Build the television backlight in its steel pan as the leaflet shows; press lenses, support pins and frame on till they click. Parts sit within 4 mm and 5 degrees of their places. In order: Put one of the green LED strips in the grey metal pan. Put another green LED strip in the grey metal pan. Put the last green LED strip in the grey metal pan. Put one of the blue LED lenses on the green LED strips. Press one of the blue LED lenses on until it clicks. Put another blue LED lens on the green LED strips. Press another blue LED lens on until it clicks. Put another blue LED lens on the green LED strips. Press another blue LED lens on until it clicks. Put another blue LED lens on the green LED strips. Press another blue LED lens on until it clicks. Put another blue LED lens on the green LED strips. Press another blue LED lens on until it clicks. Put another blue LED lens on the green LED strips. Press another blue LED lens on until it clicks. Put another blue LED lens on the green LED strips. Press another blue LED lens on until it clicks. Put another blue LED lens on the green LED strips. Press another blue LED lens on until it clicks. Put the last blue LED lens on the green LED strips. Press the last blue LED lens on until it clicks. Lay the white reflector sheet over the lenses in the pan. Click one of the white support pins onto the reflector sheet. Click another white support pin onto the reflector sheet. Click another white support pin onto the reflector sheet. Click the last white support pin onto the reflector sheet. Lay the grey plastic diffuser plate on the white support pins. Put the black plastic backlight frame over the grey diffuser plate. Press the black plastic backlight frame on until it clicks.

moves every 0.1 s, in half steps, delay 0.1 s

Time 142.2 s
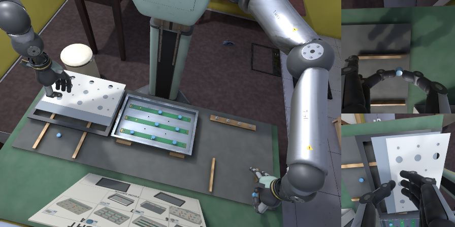C561 R410663359500600500521500598010t500485645i523513646m500513646r477513646e373563416 L596674269500600500469500405011t500517629i523411640m500488631r477412640e598579341

L445478549500526500500i500501500
L430498558500532500500i500498499
L420500565501532502500
L415502569503532501500i500501500m500507496
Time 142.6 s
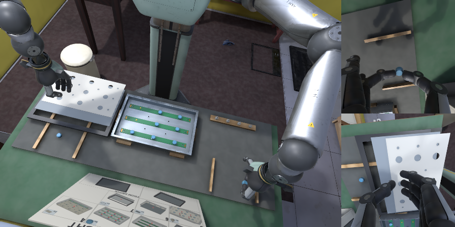C561 R410663359500600500521500598010t500485645i523513646m500513646r477513646e373563416 L583668280500600499451499413011t500517629i523411640m500488631r477418643e608570345

L415502569502532499500i500499499
L417502568500532500500
L417500568501532502500
L416502571501534502500
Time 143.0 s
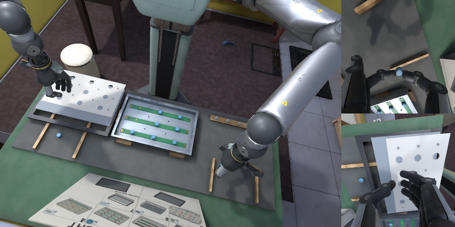C561 R410663359500600500521500598010t500485645i523513646m500513646r477513646e373563416 L562668297500600499429500430011t500517629i523414642m500488631r477418643e610568346

L417502568501532502500
L417502568503532501500
L415502569502532499500
L415502569500532500500
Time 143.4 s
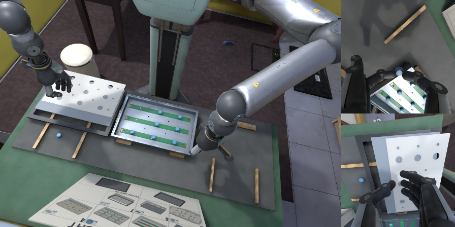C561 R410663359500600500521500598010t500485645i523513646m500513646r477513646e373563416 L544668312501600500414500449011t500517629i523414642m500488631r477418643e603567343

L415502569501534502500
L417502568501532502500
L417502568501532502500
L416502571501534502500e424492482
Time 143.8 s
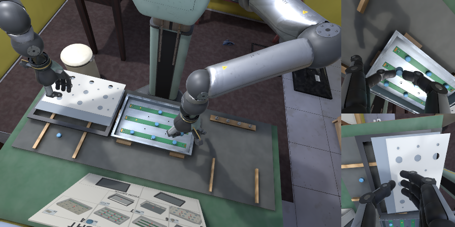C561 R410663359500600500521500598010t500485645i523513646m500513646r477513646e373563416 L525669327500600500404500473011t500517629i523414642m500488631r477418643e591568339

L417502568500532500500e420492483
L419502567500532500500
L419502567501532502500
L419500567501532502500
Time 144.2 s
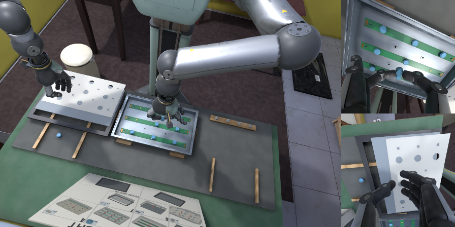C561 R410663359500600500521500598010t500485645i523513646m500513646r477513646e373563416 L509669341500600500400500494011t500517629i523414642m500488631r477418643e578567337

L419502567500532500500
L427504562500532500500
L438506552501530502500
L459518536501518502500
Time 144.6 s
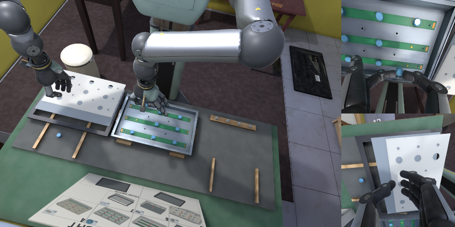C561 R410663359500600500521500598010t500485645i523513646m500513646r477513646e373563416 L490669356500600500402500521011t500517629i523414642m500488631r477418643e555568337

L479530521
L492524510
hold
hold
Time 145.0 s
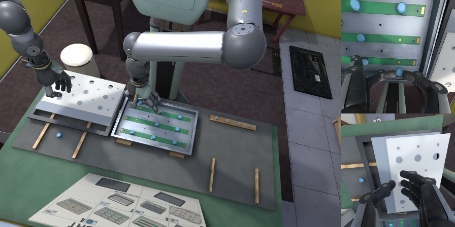C561 R410663359500600500521500598010t500485645i523513646m500513646r477513646e373563416 L487674358500600500403500524011t500517629i523414642m500488631r477418643e550571338

hold
hold
hold
L504500500
L505502498
